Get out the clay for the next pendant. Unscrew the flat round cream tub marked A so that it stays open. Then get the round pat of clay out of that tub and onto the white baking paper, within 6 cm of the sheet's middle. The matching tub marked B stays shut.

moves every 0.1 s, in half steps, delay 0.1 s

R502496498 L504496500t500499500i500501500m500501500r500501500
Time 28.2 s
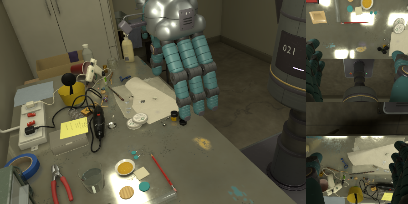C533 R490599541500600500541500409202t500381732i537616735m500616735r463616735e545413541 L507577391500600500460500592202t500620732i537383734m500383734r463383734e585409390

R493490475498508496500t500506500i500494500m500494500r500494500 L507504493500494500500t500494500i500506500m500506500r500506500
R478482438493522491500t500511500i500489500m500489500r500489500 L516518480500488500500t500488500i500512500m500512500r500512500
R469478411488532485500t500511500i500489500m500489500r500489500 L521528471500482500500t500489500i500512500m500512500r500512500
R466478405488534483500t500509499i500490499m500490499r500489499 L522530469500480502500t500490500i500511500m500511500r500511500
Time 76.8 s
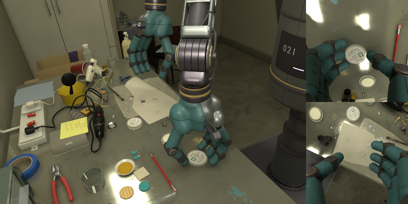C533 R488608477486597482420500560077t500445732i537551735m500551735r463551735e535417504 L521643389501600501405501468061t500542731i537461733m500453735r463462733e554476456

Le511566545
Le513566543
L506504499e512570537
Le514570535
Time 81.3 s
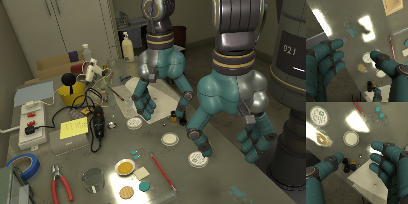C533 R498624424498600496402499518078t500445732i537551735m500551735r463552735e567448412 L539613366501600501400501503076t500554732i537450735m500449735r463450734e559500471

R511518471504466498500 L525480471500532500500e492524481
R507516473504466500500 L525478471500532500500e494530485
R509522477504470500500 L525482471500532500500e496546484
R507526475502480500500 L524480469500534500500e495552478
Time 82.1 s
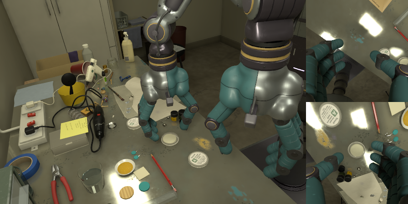C533 R501633415501600501401501490078t500445732i537551735m500551735r463552735e568457407 L548606353500600500413500549076t500554732i537450735m500449735r463450734e557513464

hold
R500498502 L500498500
hold
L502498502500500500500
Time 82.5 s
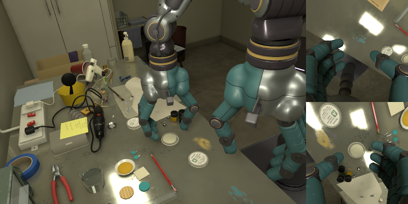C533 R501633415500600500401500490078t500445732i537551735m500551735r463552735e568457407 L549605352500600500414500552076t500554732i537450735m500449735r463450734e557513463

hold
L502496502
R500496500
hold
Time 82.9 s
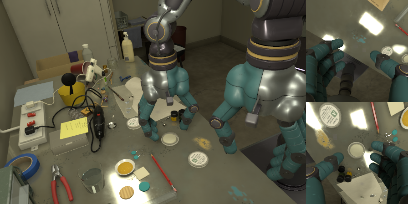C533 R501633415500600500401500490078t500445732i537551735m500551735r463552735e568457407 L549605352500600500414500552076t500554732i537450735m500449735r463450734e557513463

hold
R502496502
hold
R502506502
R504526503e471514514
R504540503e456514523
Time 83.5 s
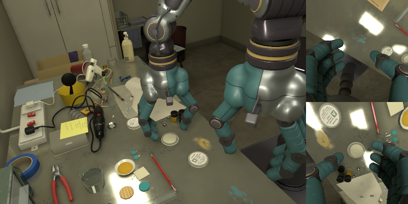C533 R501635415500600500401500490078t500445732i537551735m500551735r463552735e566458408 L549605352500600500414500552076t500554732i537450735m500449735r463450734e557513463

R502540504e458518521
R502532502e469518514
R504524502e473516513
R502512500498500502500e481510510
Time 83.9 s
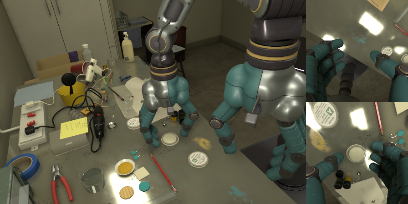C533 R501643415501600500401501490078t500445732i537551735m500551735r463552735e559461412 L549605352500600500414500552076t500554732i537450735m500449735r463450734e557513463

R502504502e489508505
Re494504503
hold
hold
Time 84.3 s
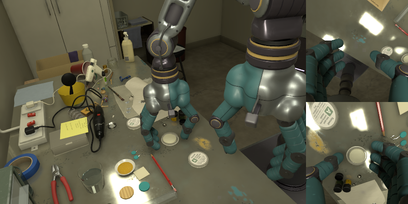C533 R501645415500600500401500490078t500446732i537551735m500551735r463551735e558460413 L549605352500600500414500552076t500554732i537450735m500449735r463450734e557513463

R500496502t500506500i500494500m500494500r500494500
Rt500512500i500489500m500489500r500488500
Rt500513500i500488500m500488500r500488500
Rt500504499i500498500m500498500r500498500
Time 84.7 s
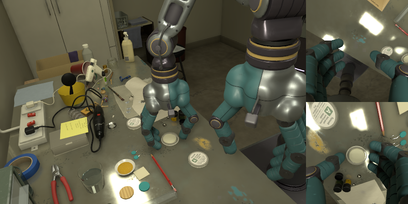C533 R501644416500600500401500490060t500454732i537542735m500542735r463542735e558460413 L549605352500600500414500552076t500554732i537450735m500449735r463450734e557513463

Rt500508498i500496499m500496499r500496499
Rt500509498i500496499m500495499r500496499
Rt500510498i500494499m500494499r500494499
Rm500493499
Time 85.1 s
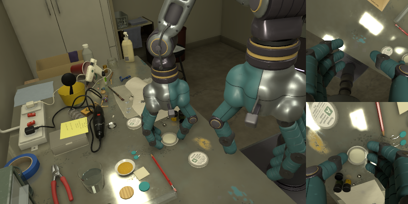C533 R501644416500600500401500490055t500459731i537539734m500542735r463538734e558460413 L549605352500600500414500552076t500554732i537450735m500449735r463450734e557513463

Ri500497500m500491499r500497500
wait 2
Rt500505499m500493499
Rt500503499i500501500r500501500
Rt500502500m500494499
Rt500501500i500502500m500495499r500502500
hold
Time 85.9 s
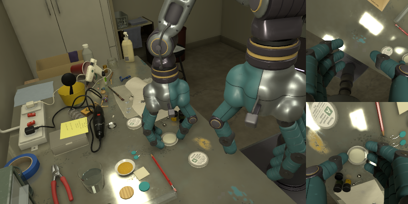C533 R501644416500600500401500490055t500459732i537536734m500542735r463536734e558460413 L549605352500600500414500552076t500554732i537450735m500449735r463450734e557513463

Rt500501500
R504498502t500502499m500494498
Rt500503499
Rt500504499i500499500m500494499r500499500
Rt500506499m500493499
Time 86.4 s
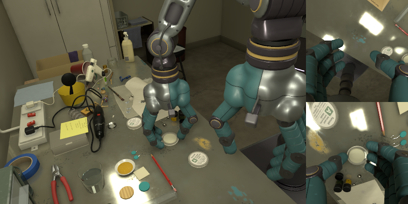C533 R501644416500600500401500490055t500458732i537537734m500541735r463537734e558460413 L549605352500600500414500552076t500554732i537450735m500449735r463450734e557513463

Rt500508499i500498500r500498500
R500494500
R500486500t500505499
R499468508500502500500t500503499i500501500m500494499r500501500
R498444518498504500500t500501499
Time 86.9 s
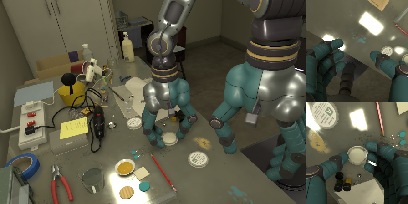C533 R501643416500600500401500490054t500460732i537535734m500542735r463535734e559460413 L549605352500600500414500552076t500554732i537450735m500449735r463450734e557513463

R496434531492510499500i500502501m500495499e475440545
R495444539482518498500t500498501i500502501m500499500r500503501
R490458548473522497500t500498501m500501500
R488466554472524499500i500501500
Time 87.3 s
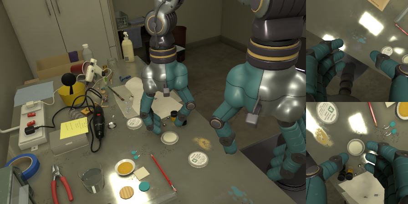C533 R500631422499599489400499501049t500460732i537537735m500537734r463537735e549443430 L549605352500600500414500552076t500554732i537450735m500449735r463450734e557513463

R489466558472526499500t500499500r500501500e408452656
R491468561472526499500e422468652
R490470566470526502500e436482637
R488476572470526504500e451496609
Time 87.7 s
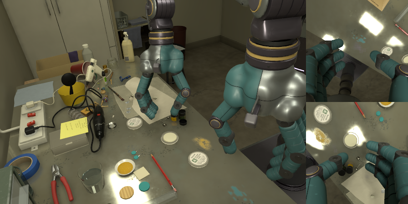C533 R497624434493595470402499520050t500459732i537538735m500538734r463538735e533433461 L549605353500600500414500552076t500554732i537450735m500449735r463450734e557513463

R488480572470524506500e462508583
R488484572473524507500e464518571
R488486572473524509500e464524569
R487488576473526509500e460532571
